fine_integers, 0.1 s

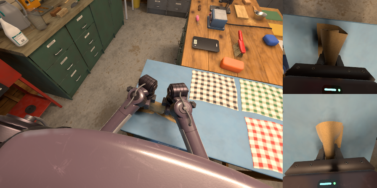R 405 -57 908, 1 0 -100, -100 2 -1, 27. L 408 69 908, 1 0 -100, 100 0 1, 26. Base. Camera 117 18 1518, 50 14 -86, 27 -96 0
40476,-5709,90805,-22018,22375,-102,2667,40822,6889,90832,22176,22140,85,2646,0,0,0

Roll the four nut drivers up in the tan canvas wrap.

40396,-5655,90884,-21998,22418,-152,2066,40707,6936,90870,22172,22146,78,2024,0,0,1
